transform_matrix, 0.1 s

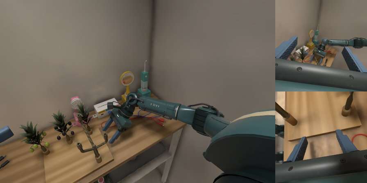R 502 -136 43, -2 72 -70, 100 1 -1, 70. L 396 98 392, 43 -90 -7, -90 -43 -4, 110. Base. Head -32 37. Camera 103 -47 585, 68 -43 -60, -53 -85 0
right matrix: 0.000 1.000 -0.016 0.502 0.698 0.011 0.716 -0.136 0.716 -0.012 -0.698 0.043; gripper: 0.070
left matrix: -0.010 -0.903 0.430 0.396 -0.082 -0.428 -0.900 0.098 0.997 -0.044 -0.070 0.392; gripper: 0.110
base: 0.000 0.000 0.000
head: -0.564 0.643

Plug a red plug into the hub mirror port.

right matrix: 0.015 1.000 -0.006 0.501 0.690 -0.006 0.724 -0.135 0.724 -0.014 -0.690 0.030
